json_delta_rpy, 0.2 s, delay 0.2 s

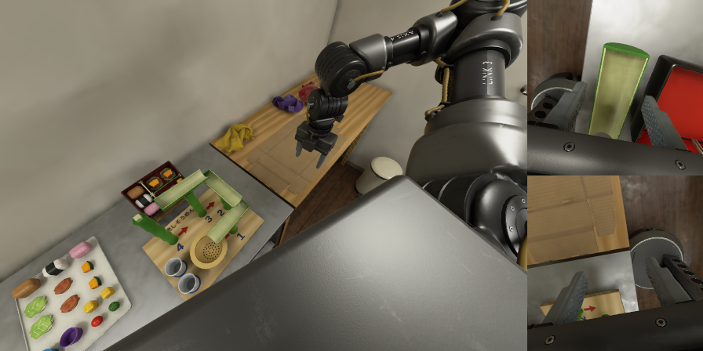R 379 -359 251, 0 0 -100, -93 -37 0, 70. L 38 669 77, 0 0 -100, 94 33 0, 67. Base. Camera 113 -35 711, 50 -28 -82, -49 -87 0

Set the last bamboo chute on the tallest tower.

{"left": {"position": {"x": 0.4, "y": 0.2, "z": -4.7}}}
